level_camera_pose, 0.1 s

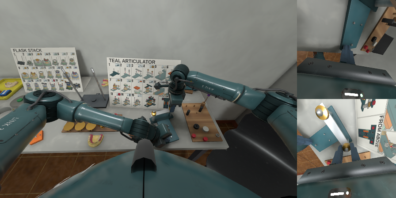R 122 449 360, 0 100 0, 1 0 100, 23. L 87 504 213, 56 81 18, 77 -59 25, 0. Base. Head -2 47. Camera 533, 0 73 69, 100 0 0
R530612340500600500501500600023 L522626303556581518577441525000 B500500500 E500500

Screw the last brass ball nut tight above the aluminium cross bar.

R531612340500600500532500595000 L522627303556581518577441525000
